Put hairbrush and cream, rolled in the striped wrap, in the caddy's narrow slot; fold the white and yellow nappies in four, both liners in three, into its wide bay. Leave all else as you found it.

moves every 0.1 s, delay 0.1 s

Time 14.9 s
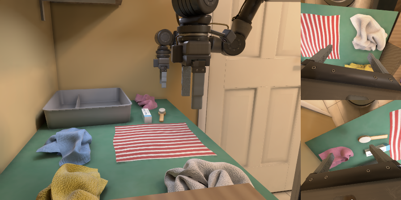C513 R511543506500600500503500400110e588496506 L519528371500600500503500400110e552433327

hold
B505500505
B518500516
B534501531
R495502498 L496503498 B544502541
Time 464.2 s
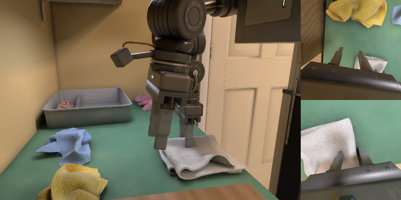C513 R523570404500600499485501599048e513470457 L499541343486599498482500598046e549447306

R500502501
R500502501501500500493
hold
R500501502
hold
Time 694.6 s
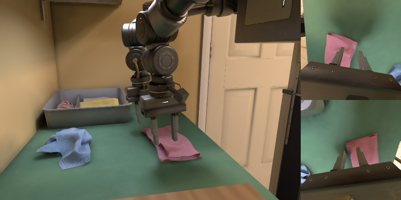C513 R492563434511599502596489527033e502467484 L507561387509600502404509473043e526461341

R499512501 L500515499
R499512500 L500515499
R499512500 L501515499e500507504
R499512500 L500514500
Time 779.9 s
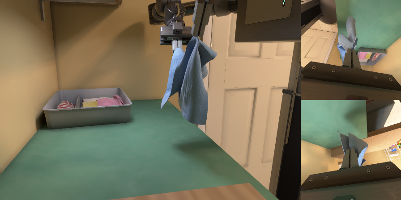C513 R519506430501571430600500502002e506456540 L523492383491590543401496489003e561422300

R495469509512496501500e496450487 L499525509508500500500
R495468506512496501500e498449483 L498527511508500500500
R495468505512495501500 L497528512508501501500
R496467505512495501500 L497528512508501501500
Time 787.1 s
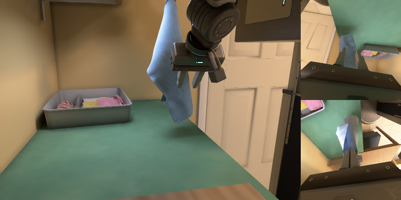C513 R513470438506595470598500518002e510405521 L521523395492572569400497491030e559454297

hold
hold
hold
hold
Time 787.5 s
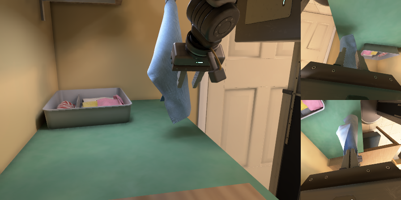C513 R513470438506595470598500518002e510405521 L521523395492572569400497491030e559454298

hold
hold
hold
hold
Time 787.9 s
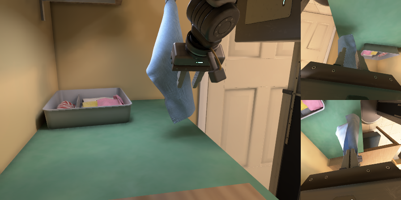C513 R513470438506595470598500518002e510405521 L521523395492572569400497491030e559454298

hold
hold
hold
hold
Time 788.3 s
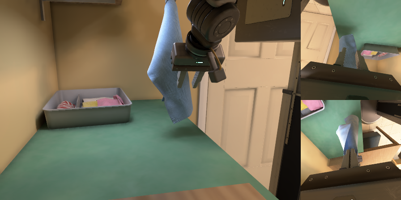C513 R513470438506595470598500518002e510405521 L521523395492572569400497491030e559454298

hold
hold
hold
hold
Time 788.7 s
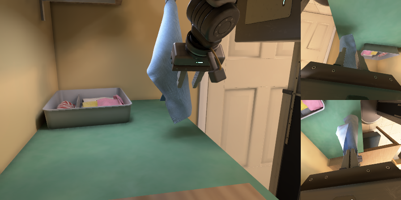C513 R513470438506595470598500518002e510405521 L521523395492572569400497491030e559454298

hold
hold
hold
hold
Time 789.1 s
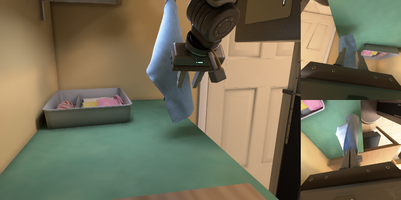C513 R513470438506595470598500518002e510405521 L521523395492572569400497491030e559454298

hold
hold
hold
hold
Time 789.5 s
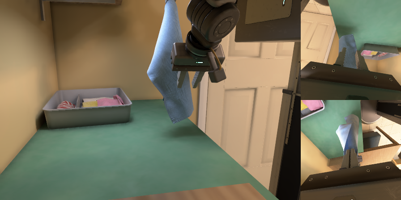C513 R513470438506595470598500518002e510405521 L521523395492572569400497491030e559454298

hold
hold
hold
hold
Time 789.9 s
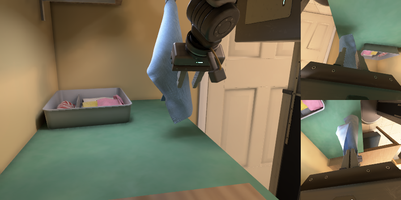C513 R513470438506595470598500518002e510405521 L521523395492572569400497491030e559454298

hold
hold
hold
hold
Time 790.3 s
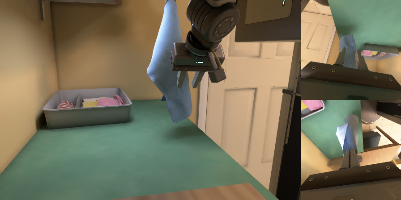C513 R513470438506595470598500518002e510405521 L521523395492572569400497491030e559454298

hold
hold
hold
hold
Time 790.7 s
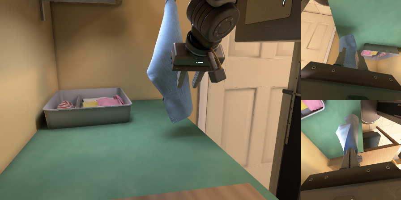C513 R513470438506595470598500518002e510405521 L521523395492572569400497491030e559454298

hold
hold
hold
hold
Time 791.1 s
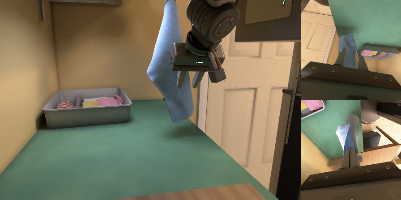C513 R513470438506595470598500518002e510405521 L521523395492572569400497491030e559454298

hold
hold
hold
hold
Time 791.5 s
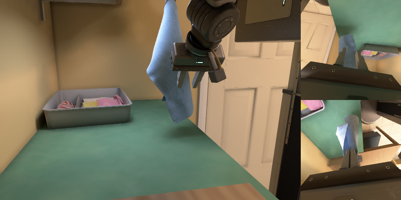C513 R513470438506595470598500518002e510405521 L521523395492572569400497491030e559454298

hold
hold
hold
hold
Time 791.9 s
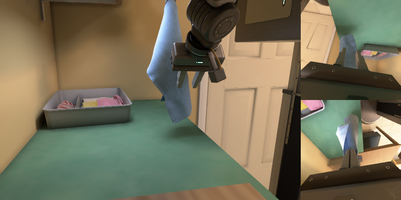C513 R513470438506595470598500518002e510405521 L521523395492572569400497491030e559454298

hold
hold
hold
hold
